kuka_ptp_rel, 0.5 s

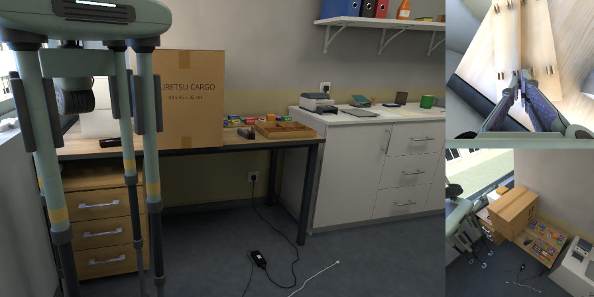R joints -10 80 62 37 -79 -74 -116, 992 -178 791, 27 -42 -87, -96 -14 -23, 3. Torso joints 600. Base. Camera -917 170 1194, 76 -56 -33, -59 -81 2

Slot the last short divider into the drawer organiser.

PTP_REL {A1 -0.02, A2 -0.19, A3 -0.59, A4 -0.50, A5 -0.57, A6 0.22, A7 4.97}
GRIP(0.0)
